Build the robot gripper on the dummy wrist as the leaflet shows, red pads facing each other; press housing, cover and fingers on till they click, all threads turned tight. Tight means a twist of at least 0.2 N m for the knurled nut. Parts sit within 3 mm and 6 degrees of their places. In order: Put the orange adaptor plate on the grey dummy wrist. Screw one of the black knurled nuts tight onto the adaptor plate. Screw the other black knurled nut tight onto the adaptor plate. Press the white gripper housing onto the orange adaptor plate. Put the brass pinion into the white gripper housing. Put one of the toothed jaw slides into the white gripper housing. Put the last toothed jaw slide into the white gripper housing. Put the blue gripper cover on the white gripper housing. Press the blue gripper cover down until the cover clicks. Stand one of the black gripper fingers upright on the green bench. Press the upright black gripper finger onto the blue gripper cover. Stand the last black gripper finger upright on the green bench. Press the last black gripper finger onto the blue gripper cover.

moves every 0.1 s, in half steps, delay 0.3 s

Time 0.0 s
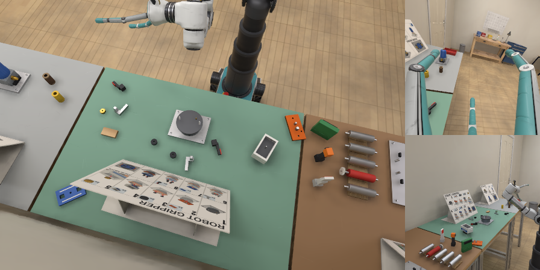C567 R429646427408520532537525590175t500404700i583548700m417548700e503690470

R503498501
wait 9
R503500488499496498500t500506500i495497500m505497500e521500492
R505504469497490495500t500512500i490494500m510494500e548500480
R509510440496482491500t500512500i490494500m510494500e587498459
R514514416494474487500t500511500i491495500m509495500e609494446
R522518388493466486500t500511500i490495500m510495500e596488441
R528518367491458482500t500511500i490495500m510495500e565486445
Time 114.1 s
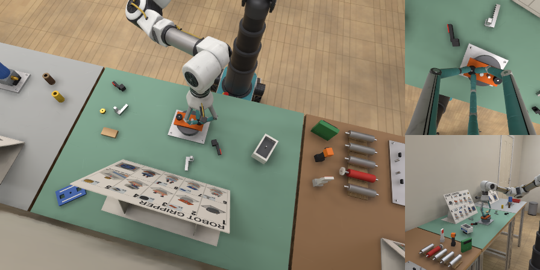C567 R500700346500600500407500536012t500488697i508509698m490509699e454646422

R505492502500374500500t500486503i515506503m487505502
R502492504500378500500t500495501i507503501m493504501
R502494504502376499500t500499500i502501500m499501500
R501496502502368499500
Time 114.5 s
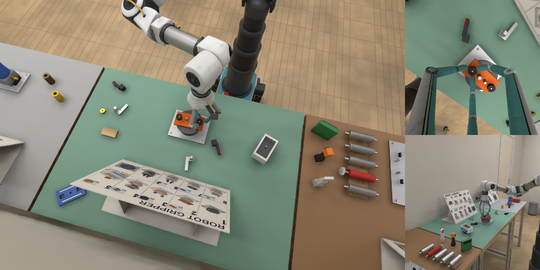C567 R501699346499600500402499481036t500475699i521512699m479512699e451641421

R502498499502358499500i499500500e480460494
R503498501500354500500
R504498500500352500500
R505498502500350500500
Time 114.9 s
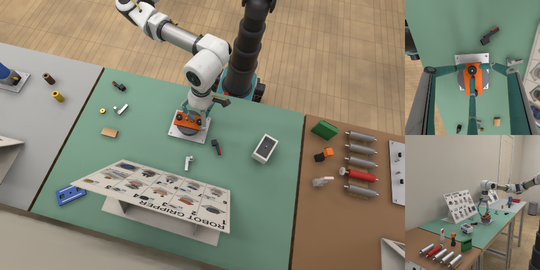C567 R501699346500600500440500420039t500474699i523513699m478513699e448636420

R503496501500350500500
R503498501500350500500
R503496501500350500500e490466494
R504498500501350502500
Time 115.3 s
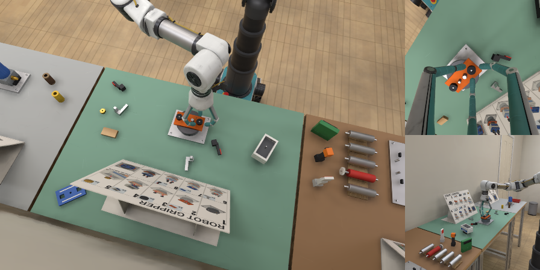C567 R501699346500600500520500402039t500474699i522513700m478513699e446631419

R504498500501350502500
R504500500503350501500
R504498500502350499500
R504498500500354500500
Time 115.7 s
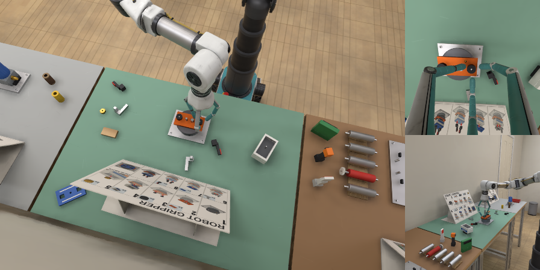C567 R502699346500600500587500451039t500474699i522513700m478513699e445626418

R504498500500364500500e493472494
R504500503500374500500
R503504501500374500500
R503510501500370500500
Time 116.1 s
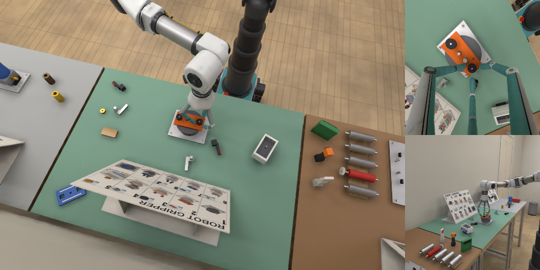C567 R502699346500600500595500531039t500474699i522513700m478513699e444622417

R501512502500376500500
R503510501500392500500
R504506503500428500500
R503502501500462500500
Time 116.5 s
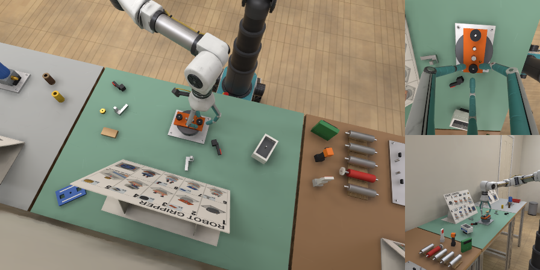C567 R502700346500600500551500586039t500474699i522513700m478513699e444619416

hold
hold
hold
hold
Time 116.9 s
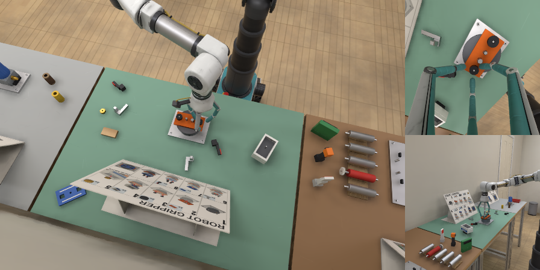C567 R502701346500600500522500598039t500474699i522513700m478513699e444618416

R503498501500504500500t500504500i496497500m504498500
R503498501500506500500
R503498501500510500500t500504500i496497500m504498500
R503498501498512501500t500504500i499500500m504498500
R503498501498518501500t500504500i500500499m503498500
R503498501500528500500t500504500m504498500
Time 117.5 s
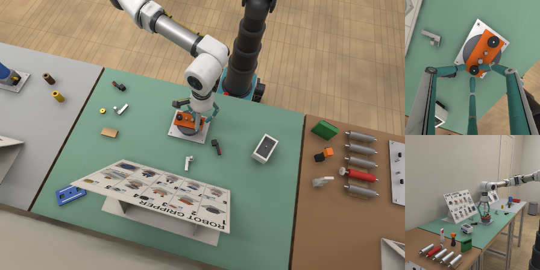C567 R502702346500600500524500597032t500478699i520511700m481511699e444618416

R501498502500548500500t500504500m503498500
R501498502500566500500t500504500m503498500e499504503
R501498502500580500500t500504500i501501500m503498500
R499496503500586500500t500499500m503498500
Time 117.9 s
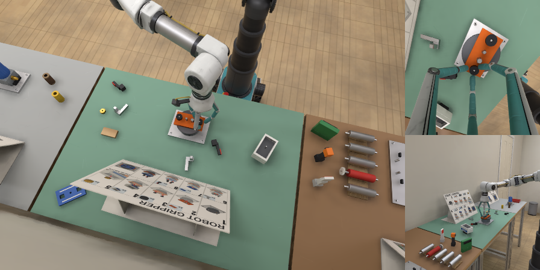C567 R502702346500600500535500594025t500483699i520511699m486509699e444619416

R499498503500588500500t500499500m503498500
R499498503501588502500m503498501
R501498502500588500500t500505498i496498499m504497498
R501498502500582500500t500513496i486492496m514491494
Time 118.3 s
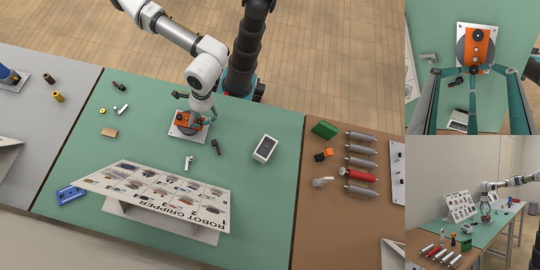C567 R502701346500600500572500569023t500484700i521512699m489506699e444621417

R502498504500560500500t500514495i485491495m515490492
Rt500515495i485492495m516490493
Rt500517494i483490494m519488491
Rt500518494i481489493m521487490
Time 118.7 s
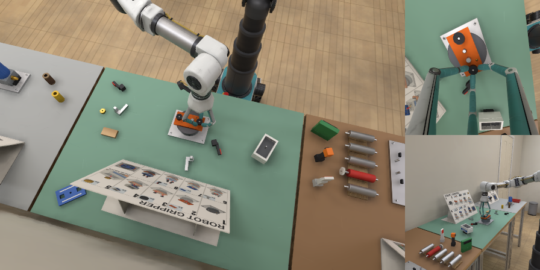C567 R501702345500600500596500528018t500485699i517510698m490506699e444623418

Rt500521492i479487491m524486488
Rt500522492i478486491m526486488
Rm526486487
Rt500521492
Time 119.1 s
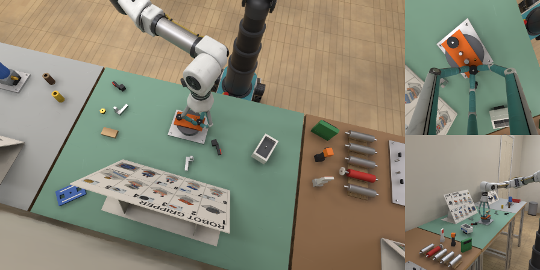C567 R501702345500600500598500519017t500485699i516510698m490505699e444624418

R504496505500510500500
R504496505500528500500
R505496506500534500500
hold
R505496506500512500500
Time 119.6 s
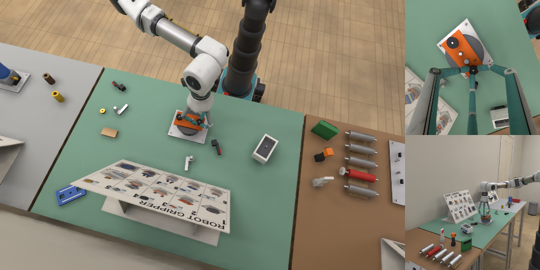C567 R501702345500600500599500513017t500486699i516510698m491505699e444624418

hold
hold
Ri478485490
hold
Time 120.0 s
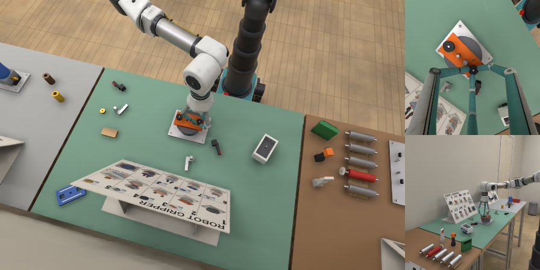C567 R501702345500600499600500502017t500486699i516510698m491505699e444625418

hold
Rt500511497i489492496m513493495
R507494506t500501500i500500501m500500501
Rt500499500i501501500m499500500
R504494505t500499500i501501500m499501500
R504494505t500499499i502501499m499501499
R504494503t500499499i503502500
Rt500495499i504502500m493505499
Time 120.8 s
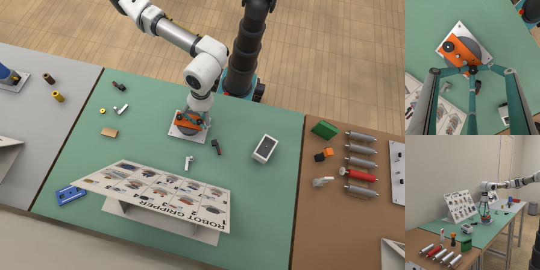C567 R501701346500600499600500501021t500483699i517510698m488506700e444625418

Rt500495500i503501501m492507499
R503496501t500494501i501500501m493505500
Ri499499501m498502501
Rt500496502
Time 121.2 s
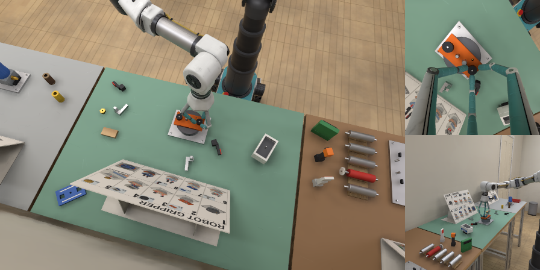C567 R501701346500600500600500502029t500480698i521512698m484509699e444624418

Rt500496501
R501498502501498502500t500499500m501499500
R501496502501496502500t500506498i492496498m508495497
R501492502500492500500t500514496i483490494m518490494
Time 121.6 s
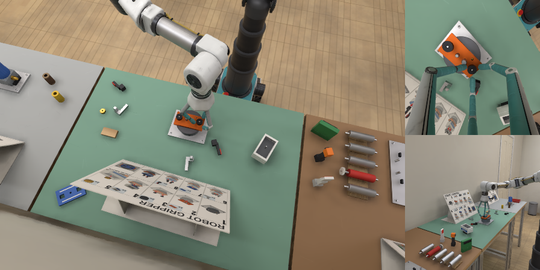C567 R502701346500600500600500502034t500477699i520512699m479512700e444624418

R502488504500488500500t500521494i475485490m525485490
R501488502500482500500t500496502i505502502m493504503
R499496503500480500500t500490504i509505504m488507505
R499500503500480500500t500488504i511505504m486508505
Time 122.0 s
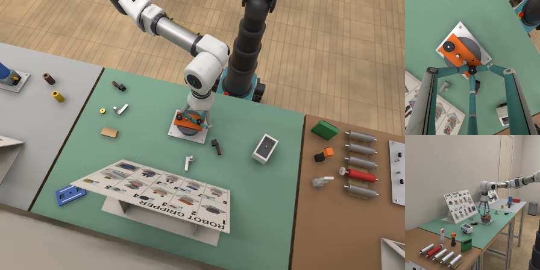C567 R501700346500600500600500506011t500487696i511507696m491505696e444624418

R500506504500482500500t500495501i505503501m495503501
R502504504500488500500t500500499i500500499m501500499
Rt500502499
hold
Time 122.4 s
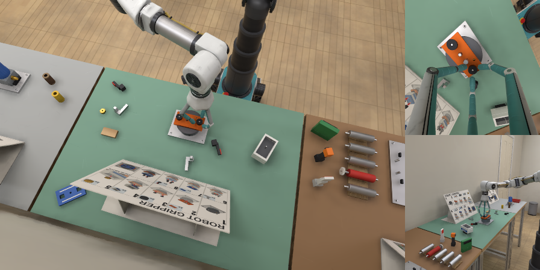C567 R501700346500600500599500517036t500476700i521512700m478512701e444623418

R503498501m501499500
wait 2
R503498501500502500500t500505500i496498500m504497500
R503498501500506500500
R503498501500508500500t500505500i496498500m505497500
R503498501500512500500t500505500i496498500m505498500e496494502
